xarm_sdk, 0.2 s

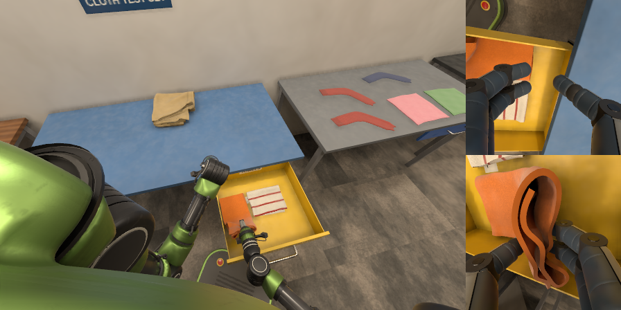R 288 45 754, 39 26 -88, -73 -49 -47, 2, tips 0 -16 145, 12 4 146, -12 2 147. L 416 233 920, 7 6 -100, 78 62 10, 24, tips 0 19 144, 12 -22 145, -12 -21 146. Base. Head 20 55. Camera 99 25 1633, 54 20 -82, 34 -94 0
right.set_servo_cartesian([288.1, 44.7, 754.0, -152.1, -0.1, -56.4])
right.set_gripper_position(11)
right.move_thumb(0.0, -15.7, 144.5)
right.move_index(11.5, 3.9, 146.3)
right.move_middle(-11.5, 2.4, 146.8)
left.set_servo_cartesian([416.2, 232.9, 920.4, 174.5, -0.2, 128.3])
left.set_gripper_position(159)
left.move_thumb(0.0, 19.5, 143.7)
left.move_index(11.5, -21.8, 145.3)
left.move_middle(-11.5, -20.6, 145.5)
base.move(0.0, 0.0, 0.0)
head.move(20.0, 54.9)

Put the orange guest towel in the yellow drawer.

right.set_servo_cartesian([288.1, 44.7, 754.1, -152.0, -0.1, -56.4])
right.set_gripper_position(0)
right.move_thumb(0.0, 14.6, 127.4)
right.move_index(11.5, -19.1, 132.9)
right.move_middle(-11.5, -22.1, 132.2)
left.set_servo_cartesian([421.4, 210.6, 891.8, 174.0, -0.1, 128.3])
left.set_gripper_position(132)
left.move_thumb(0.0, 19.4, 143.9)
left.move_index(11.5, -21.1, 146.1)
left.move_middle(-11.5, -19.4, 145.2)
base.move(-0.1, -0.1, 0.0)
